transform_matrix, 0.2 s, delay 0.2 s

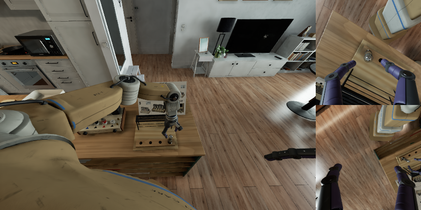R 318 -259 1278, 0 0 -100, 0 100 0, 126, tips 0 -74 146, 0 74 147. L 425 126 973, -6 -12 -99, -90 44 0, 61, tips 0 39 146, 0 -38 146. Base. Head 29 46. Camera 87 37 1583, 61 33 -72, 48 -88 0
right matrix: -1.000 0.002 -0.004 0.318 0.002 1.000 0.001 -0.259 0.004 0.001 -1.000 1.278; gripper: 0.126; thumb: 0.000 -0.074 0.146; index: 0.000 0.074 0.147
left matrix: -0.440 -0.896 -0.064 0.425 -0.887 0.445 -0.122 0.126 0.138 0.003 -0.990 0.973; gripper: 0.061; thumb: 0.000 0.039 0.146; index: 0.000 -0.038 0.146
base: 0.000 0.000 0.000
head: 0.499 0.801

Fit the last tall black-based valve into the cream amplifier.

right matrix: -1.000 0.002 -0.005 0.318 0.002 1.000 0.001 -0.260 0.005 0.001 -1.000 1.278
left matrix: -0.559 -0.825 -0.081 0.424 -0.817 0.565 -0.112 0.126 0.138 0.004 -0.990 0.970; gripper: 0.040; thumb: 0.000 0.027 0.146; index: 0.000 -0.026 0.146
